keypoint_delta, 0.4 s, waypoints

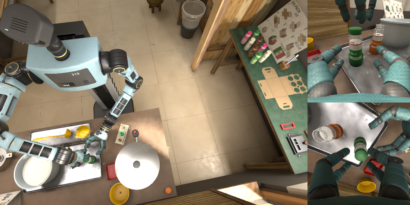R -419 1036 43, 0 100 0, 79 0 61, 36, tips 19 -26 131, 19 26 131, -19 26 131, -19 -27 131. L -388 1112 102, -46 12 -88, -88 0 47, 71, tips 19 44 131, 19 -43 131, -19 -43 131, -19 43 131. Base. Camera 1192, 0 93 36, 100 0 0

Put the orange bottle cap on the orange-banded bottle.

R501499501501501500501501500t500500500i500500500m500500500r500500500 L501500501505500498497500502t500500500i500499499m500500500r500501500 B493538401
